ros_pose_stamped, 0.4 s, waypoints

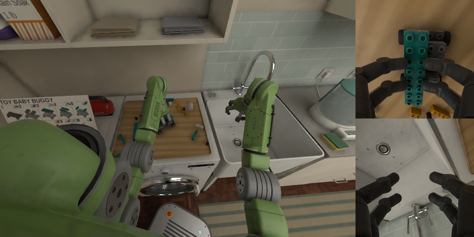R 654 -44 165, 41 11 -91, 7 99 16, 44, tips 18 -30 146, 18 30 146, -18 30 146, -18 -30 146. L 497 322 76, 0 0 -100, 49 87 0, 19, tips 19 18 131, 18 -17 131, -18 -17 131, -18 18 131. Base. Camera 103 34 680, 57 28 -77, 43 -90 0
right_pose: {position: {x: 0.6539, y: -0.0436, z: 0.1655}, orientation: {x: 0.052, y: 0.975, z: 0.069, w: 0.206}}
right_gripper: {position: 0.0440}
right_thumb: {thumb_x: 0.0184, thumb_y: -0.0302, thumb_z: 0.1463}
right_index: {index_x: 0.0184, index_y: 0.0298, index_z: 0.1463}
right_middle: {middle_x: -0.0184, middle_y: 0.0298, middle_z: 0.1463}
right_ring: {ring_x: -0.0184, ring_y: -0.0298, ring_z: 0.1463}
left_pose: {position: {x: 0.4973, y: 0.3224, z: 0.0757}, orientation: {x: 0.253, y: 0.968, z: -0.001, w: 0.000}}
left_gripper: {position: 0.0193}
left_thumb: {thumb_x: 0.0187, thumb_y: 0.0181, thumb_z: 0.1305}
left_index: {index_x: 0.0184, index_y: -0.0172, index_z: 0.1305}
left_middle: {middle_x: -0.0184, middle_y: -0.0174, middle_z: 0.1313}
left_ring: {ring_x: -0.0184, ring_y: 0.0177, ring_z: 0.1309}
base: {forward: 0.0000, left: 0.0000, turn_left: 0.000}

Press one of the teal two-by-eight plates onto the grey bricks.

right_pose: {position: {x: 0.6540, y: -0.0436, z: 0.1653}, orientation: {x: 0.052, y: 0.975, z: 0.069, w: 0.206}}
right_gripper: {position: 0.0444}
right_thumb: {thumb_x: 0.0184, thumb_y: -0.0304, thumb_z: 0.1464}
right_index: {index_x: 0.0184, index_y: 0.0307, index_z: 0.1461}
right_middle: {middle_x: -0.0184, middle_y: 0.0307, middle_z: 0.1461}
right_ring: {ring_x: -0.0184, ring_y: -0.0307, ring_z: 0.1461}
left_pose: {position: {x: 0.4989, y: 0.3209, z: 0.0646}, orientation: {x: 0.252, y: 0.968, z: -0.001, w: 0.001}}
left_gripper: {position: 0.0046}
left_thumb: {thumb_x: 0.0186, thumb_y: 0.0120, thumb_z: 0.1272}
left_index: {index_x: 0.0184, index_y: -0.0047, index_z: 0.1244}
left_middle: {middle_x: -0.0184, middle_y: -0.0038, middle_z: 0.1242}
left_ring: {ring_x: -0.0184, ring_y: 0.0045, ring_z: 0.1239}
base: {forward: -0.0003, left: -0.0003, turn_left: 0.000}
